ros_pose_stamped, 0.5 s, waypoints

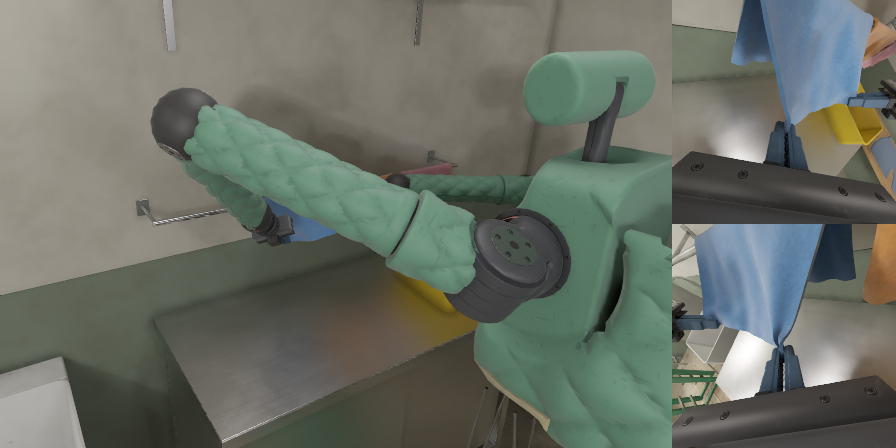R 828 -90 304, 49 58 -65, 48 -81 -35, 4. L 855 118 306, 34 -68 -65, -66 -67 35, 3. Base. Camera -270 882 948, 70 -60 -40, -64 -77 3
right_pose: {position: {x: 0.8284, y: -0.0897, z: 0.3038}, orientation: {x: -0.893, y: -0.171, z: -0.327, w: 0.260}}
right_gripper: {position: 0.0045}
left_pose: {position: {x: 0.8546, y: 0.1178, z: 0.3064}, orientation: {x: 0.864, y: -0.279, z: 0.295, w: 0.297}}
left_gripper: {position: 0.0027}
base: {forward: 0.0000, left: 0.0000, turn_left: 0.000}

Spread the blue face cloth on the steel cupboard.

right_pose: {position: {x: 0.7584, y: -0.0794, z: 0.3491}, orientation: {x: -0.922, y: -0.136, z: -0.214, w: 0.292}}
right_gripper: {position: 0.0000}
left_pose: {position: {x: 0.7831, y: 0.1289, z: 0.3476}, orientation: {x: 0.898, y: -0.246, z: 0.181, w: 0.316}}
left_gripper: {position: 0.0000}
